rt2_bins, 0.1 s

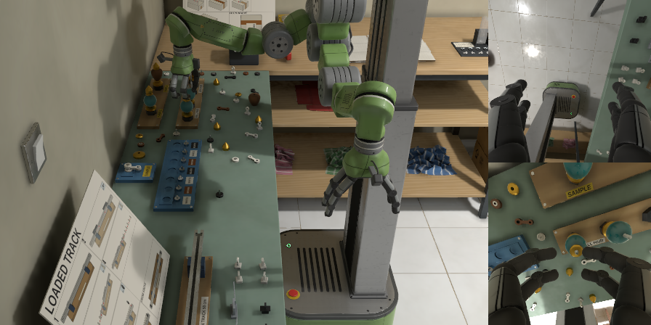R 504 -154 111, 0 0 -100, -29 -96 0, 34, tips 18 -25 131, 18 25 131, -18 25 130, -18 -25 130. L 54 565 209, 0 0 -100, 100 7 0, 126, tips 18 74 147, 18 -74 147, -18 -74 147, -18 74 147. Base. Camera 305 1602 1016, 0 -83 -56, -100 0 -1

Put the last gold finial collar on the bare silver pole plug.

0 129 128 128 128 128 127 187 128 128 128 128 128 128 128 128 128 128 128 128 128 128 128 128 128 128 0 128 128 128 128 128 128 128 128 128 128 128 128 128 128 128
